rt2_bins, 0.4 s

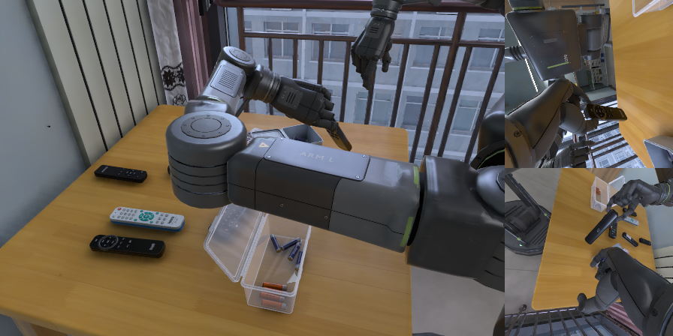R 449 -271 188, 0 -26 -97, 1 97 -26, 41, tips 15 8 117, 15 85 118, 6 43 74, -10 40 66, -21 39 59. L 438 -32 178, -10 -81 -57, 99 -12 0, 19, tips 14 -23 125, 15 -68 126, 6 -45 63, -10 -43 56, -22 -42 51. Base. Camera 51 588 573, 57 -58 -58, -74 -67 -5

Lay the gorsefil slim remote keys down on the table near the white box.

0 128 128 128 128 128 128 145 128 128 128 128 128 128 128 128 128 128 128 128 128 128 128 132 155 95 157 124 129 246 128 128 128 128 128 128 128 128 128 128 128 128 128 128 128 128 128 128
